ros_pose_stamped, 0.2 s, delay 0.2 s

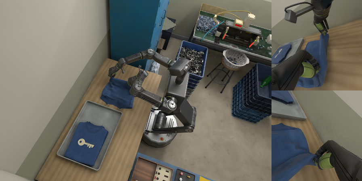R 658 -54 909, 2 1 -100, 83 55 2, 1, tips 15 41 123, 16 59 126, 4 56 126, -13 49 121, -28 50 110. L 451 -43 912, 6 -10 -99, -88 -48 -1, 0, tips 17 -47 122, 17 -60 126, 4 -55 125, -13 -51 121, -27 -52 109. Base. Camera 234 1026 2490, 8 -53 -84, -95 -28 9
right_pose: {position: {x: 0.6577, y: -0.0544, z: 0.9093}, orientation: {x: 0.474, y: 0.880, z: 0.008, w: 0.005}}
right_gripper: {position: 0.0012}
right_thumb: {thumb_x: 0.0147, thumb_y: 0.0411, thumb_z: 0.1233}
right_index: {index_x: 0.0162, index_y: 0.0588, index_z: 0.1262}
right_middle: {middle_x: 0.0042, middle_y: 0.0559, middle_z: 0.1263}
right_ring: {ring_x: -0.0127, ring_y: 0.0490, ring_z: 0.1214}
right_little: {little_x: -0.0280, little_y: 0.0505, little_z: 0.1096}
left_pose: {position: {x: 0.4508, y: -0.0433, z: 0.9121}, orientation: {x: 0.858, y: -0.509, z: 0.054, w: 0.028}}
left_gripper: {position: 0.0000}
left_thumb: {thumb_x: 0.0171, thumb_y: -0.0465, thumb_z: 0.1221}
left_index: {index_x: 0.0166, index_y: -0.0603, index_z: 0.1262}
left_middle: {middle_x: 0.0044, middle_y: -0.0553, middle_z: 0.1251}
left_ring: {ring_x: -0.0128, ring_y: -0.0506, ring_z: 0.1214}
left_little: {little_x: -0.0274, little_y: -0.0524, little_z: 0.1094}
base: {forward: 0.0000, left: 0.0000, turn_left: 0.000}

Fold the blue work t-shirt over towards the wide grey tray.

right_pose: {position: {x: 0.6566, y: -0.0738, z: 0.8897}, orientation: {x: 0.481, y: 0.877, z: 0.003, w: -0.001}}
right_gripper: {position: 0.0000}
right_thumb: {thumb_x: 0.0193, thumb_y: 0.0718, thumb_z: 0.1075}
right_index: {index_x: 0.0193, index_y: 0.0368, index_z: 0.1174}
right_middle: {middle_x: 0.0043, middle_y: 0.0442, middle_z: 0.1209}
right_ring: {ring_x: -0.0128, ring_y: 0.0494, ring_z: 0.1214}
right_little: {little_x: -0.0279, little_y: 0.0504, little_z: 0.1095}
left_pose: {position: {x: 0.4498, y: -0.0629, z: 0.8937}, orientation: {x: 0.854, y: -0.516, z: 0.059, w: 0.033}}
left_thumb: {thumb_x: 0.0193, thumb_y: -0.0714, thumb_z: 0.1086}
left_index: {index_x: 0.0195, index_y: -0.0384, index_z: 0.1176}
left_middle: {middle_x: 0.0045, middle_y: -0.0475, middle_z: 0.1211}
left_little: {little_x: -0.0273, little_y: -0.0524, little_z: 0.1094}
base: {forward: -0.0001, left: -0.0001, turn_left: 0.000}
